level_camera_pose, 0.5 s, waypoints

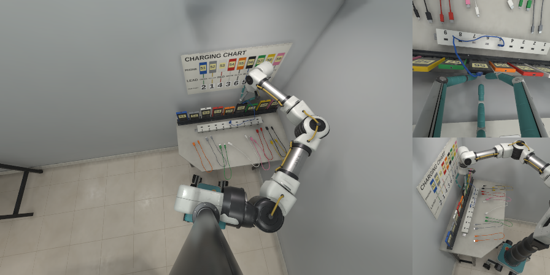R 249 897 619, -14 99 8, -95 -15 26, 24, tips 0 -19 200, 16 9 200, -16 9 199. Base. Camera 1085, 0 93 36, 100 0 0
R562724405486599508405485526024t500500500i500500500m500500500 B500500500

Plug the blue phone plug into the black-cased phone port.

R563724404474596512410472533024m501500499
